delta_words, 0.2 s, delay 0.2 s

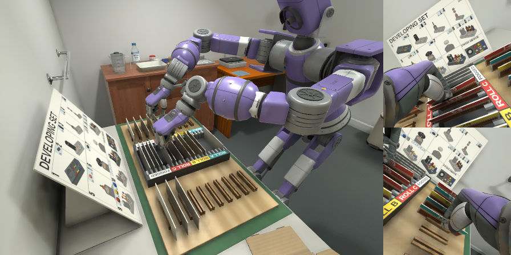R -145 423 759, 0 100 0, -89 0 -45, 1, tips 15 35 124, 16 59 125, 6 43 74, -10 40 66. L -93 409 548, -11 99 2, 85 8 53, 0, tips 15 -41 124, 16 -52 126, 7 -45 63, -10 -43 56. Base. Camera 1348, 0 52 85, 100 0 0

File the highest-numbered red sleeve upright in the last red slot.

R down 4 tipaway 0 open 1t500500500i500500500m500500500r500500500 L left 2 down 10 away 3 tipnear 3 tipright 1t502488496i502512495m500500500r500500500 B500500500
